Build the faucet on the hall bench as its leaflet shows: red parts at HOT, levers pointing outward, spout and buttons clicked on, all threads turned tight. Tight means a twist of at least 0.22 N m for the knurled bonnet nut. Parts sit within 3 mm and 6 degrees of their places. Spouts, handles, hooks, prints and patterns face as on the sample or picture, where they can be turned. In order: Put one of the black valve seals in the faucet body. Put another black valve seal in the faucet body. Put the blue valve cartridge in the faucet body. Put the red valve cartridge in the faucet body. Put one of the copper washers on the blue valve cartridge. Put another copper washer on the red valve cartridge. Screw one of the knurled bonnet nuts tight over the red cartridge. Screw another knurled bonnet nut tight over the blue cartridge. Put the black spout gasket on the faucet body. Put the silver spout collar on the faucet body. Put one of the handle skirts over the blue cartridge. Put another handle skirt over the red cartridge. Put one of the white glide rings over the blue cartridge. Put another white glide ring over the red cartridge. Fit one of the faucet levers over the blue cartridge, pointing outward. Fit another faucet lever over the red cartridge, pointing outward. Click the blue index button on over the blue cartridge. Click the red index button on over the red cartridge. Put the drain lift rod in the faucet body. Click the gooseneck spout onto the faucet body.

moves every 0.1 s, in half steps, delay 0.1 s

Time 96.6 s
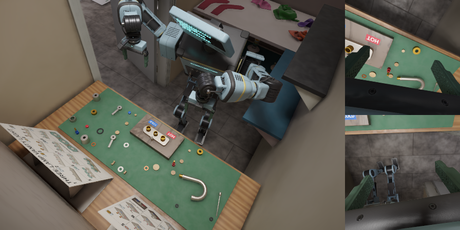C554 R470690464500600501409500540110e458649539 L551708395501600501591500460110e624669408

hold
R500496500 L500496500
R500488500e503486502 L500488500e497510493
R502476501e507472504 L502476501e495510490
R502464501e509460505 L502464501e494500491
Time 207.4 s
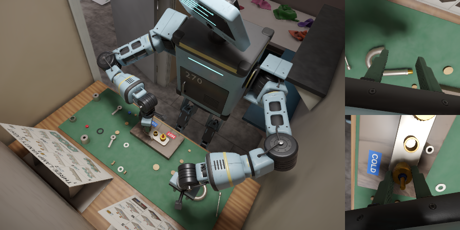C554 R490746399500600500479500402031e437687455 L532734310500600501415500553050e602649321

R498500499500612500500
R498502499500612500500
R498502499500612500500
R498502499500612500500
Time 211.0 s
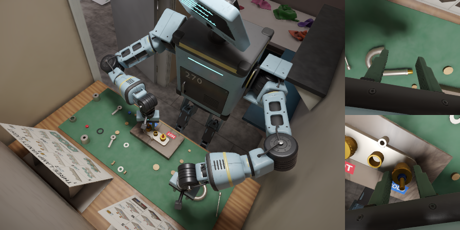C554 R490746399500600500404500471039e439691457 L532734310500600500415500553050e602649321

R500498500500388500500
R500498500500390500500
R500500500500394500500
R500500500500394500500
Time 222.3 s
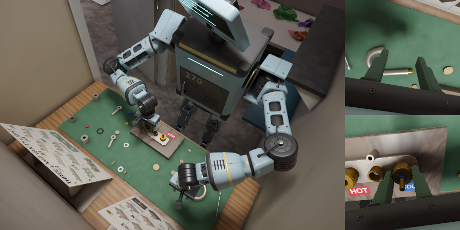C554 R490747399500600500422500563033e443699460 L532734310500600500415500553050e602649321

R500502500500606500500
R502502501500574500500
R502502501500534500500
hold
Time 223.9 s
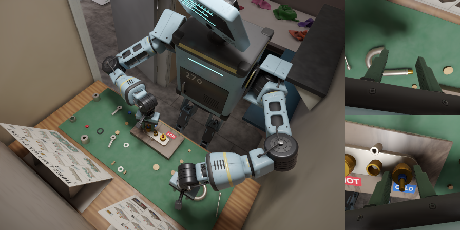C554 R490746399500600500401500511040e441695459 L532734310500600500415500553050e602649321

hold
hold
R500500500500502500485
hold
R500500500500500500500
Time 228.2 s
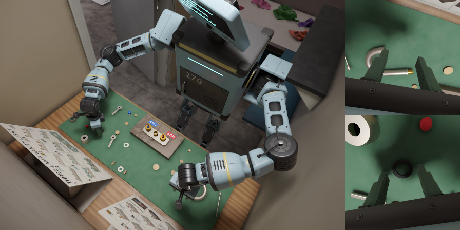C554 R422759401500600500467500595051e436690475 L532734310500600501415500553050e602649321

hold
hold
R500508500
R500518500
R500520500
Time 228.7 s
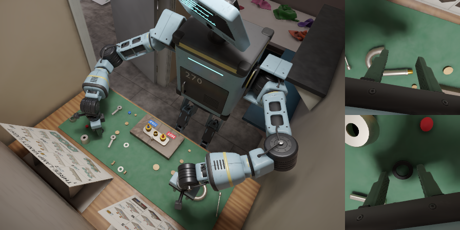C554 R422761401500600500467500595051e437691475 L532734310500600500415500553050e602649321

R500516500
hold
hold
R500502500500500500481
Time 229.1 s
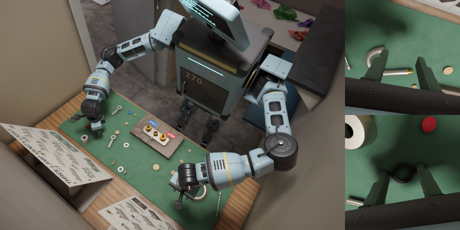C554 R422763401500600500467500595051e437692474 L532734310500600500415500553050e602649321

hold
hold
hold
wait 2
R504488500
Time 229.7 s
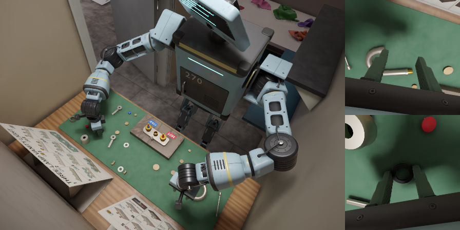C554 R422763401500600500467500595037e437692474 L532734310500600501415500553050e602649321

R511474497
R534460495
R561454493
R581452491
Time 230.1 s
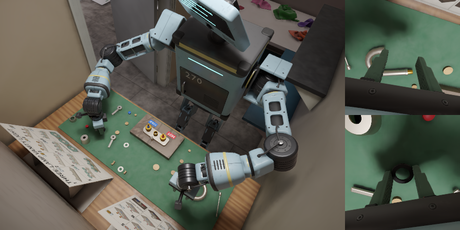C554 R427757400500600500467500595037e436690475 L532734310500600500415500553050e602649321

R589452489
R593454489
R593454489e499498483
R592454488e500498474
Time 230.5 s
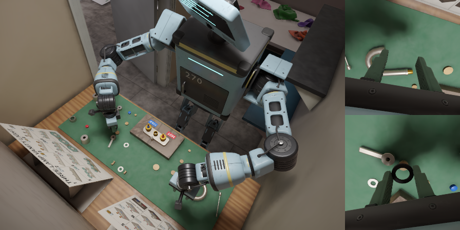C554 R446747398499600500467500595037e436690475 L532734310500600501415500553050e602649321

R592454488
R593456489501500498500
R593456489
R592456488e506496445
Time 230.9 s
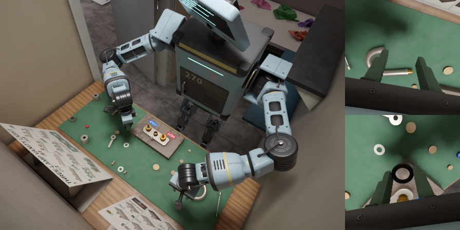C554 R466737396500600500467500595037e437691468 L532734310500600501415500553050e602649321

R593456489e499474436
R594464488e501468430
R596480489e509474428
R588514491e519500439
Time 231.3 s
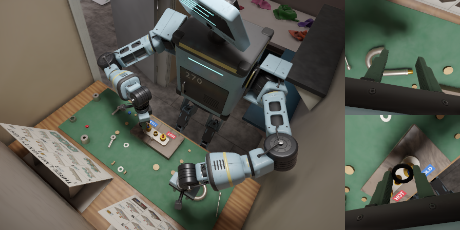C554 R486729393500600500467500595037e438687454 L532734310500600501415500553050e602649321

R573546491e527526456
R545564495
R521562496
R507548500
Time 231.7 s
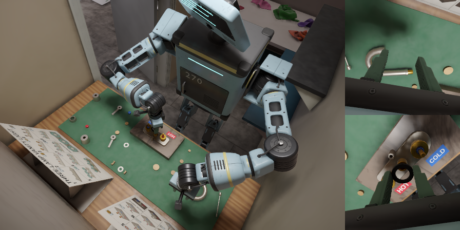C554 R499740392500600500468500595037e444692445 L532734310500600500415500553050e602649321

R502530501
R500514500
hold
hold
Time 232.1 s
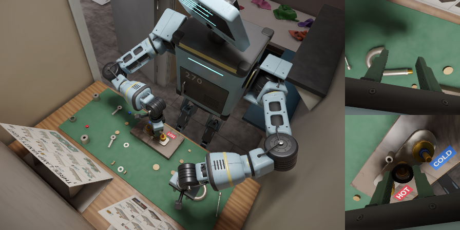C554 R500744392500600500467500595037e445694446 L532734310500600500415500553050e602649321

hold
R498506499
R500510500
R500512500
R500508500
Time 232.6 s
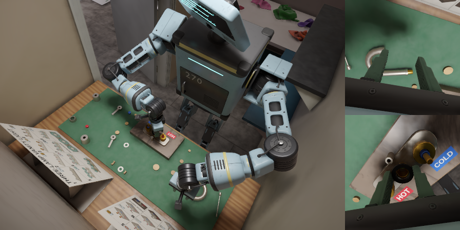C554 R500745392500600500468500595037e445695446 L532734310500600501415500553050e602649321

hold
R500502500
hold
hold
R500506500
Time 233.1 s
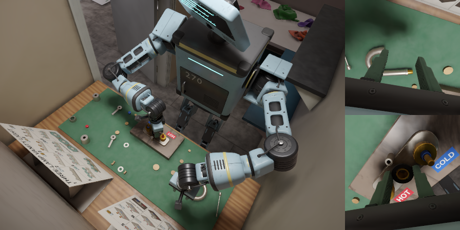C554 R500746392500600500467500595037e445695446 L532734310500600501415500553050e602649321

R500514500
R500520500
R500520500
R500514500
